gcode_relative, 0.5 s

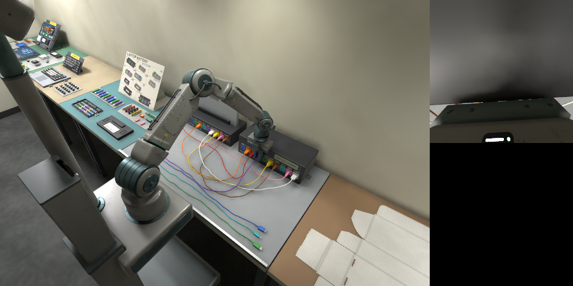R 612 -145 52, 0 1 -100, -1 -100 -1, 12. Base. Camera -180 -532 890, 58 49 -66, 64 -77 -1

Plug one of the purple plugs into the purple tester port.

G91 G1 X-1.8 Y-0.7 Z-0.5 A0.0 B0.3 C0.0 S26.8
M100 (base) 0.7 0.0 0.1
